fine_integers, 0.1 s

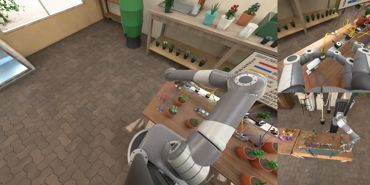R 680 98 153, 59 -59 -55, -68 -73 5, 6, tips 0 -18 158, 30 94 177, 0 12 161, -30 94 177. Base. Head 35 61. Camera -6 195 858, 40 28 -87, 57 -82 0
67966,9787,15285,23081,-8757,12144,593,0,-1757,15848,3034,9354,17708,0,1166,16111,-3034,9369,17690,0,0,0,6124,10614

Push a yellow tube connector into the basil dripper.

68043,9703,14895,22859,-8701,12448,0,0,-957,15360,3034,9454,17608,0,-40,15441,-3034,9469,17590,0,-3,-6,6124,10613
